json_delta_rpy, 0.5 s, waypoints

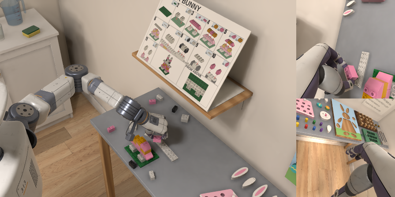R 444 -238 1027, 0 0 -100, 100 0 0, 96, tips 15 -12 123, 21 106 124, 4 106 125, -13 107 122, -28 104 102. L 542 310 912, 6 30 -95, -98 19 0, 15, tips 15 -24 124, 15 -65 125, 7 -45 63, -10 -43 56, -22 -42 51. Base. Camera 449 -612 1944, 4 75 -66, 100 -6 0

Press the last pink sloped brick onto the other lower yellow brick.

{"right": {"position": {"x": -0.1, "y": -0.1, "z": -0.2}}, "left": {"position": {"x": -63.1, "y": 32.8, "z": 10.3}, "rotation": {"roll": 0.2, "pitch": 0.4, "yaw": 32.6}, "grip": 0.00, "thumb": {"thumb_x": 2.0, "thumb_y": -23.3, "thumb_z": -6.5}, "index": {"index_x": 3.3, "index_y": 22.1, "index_z": -7.7}, "middle": {"middle_x": 0.0, "middle_y": -0.1, "middle_z": 0.0}, "ring": {"ring_x": -0.1, "ring_y": -0.3, "ring_z": -0.1}, "little": {"little_x": 0.4, "little_y": 0.0, "little_z": -0.1}}, "base": {"forward": -0.1, "left": -0.1, "turn_left": 0.0}}
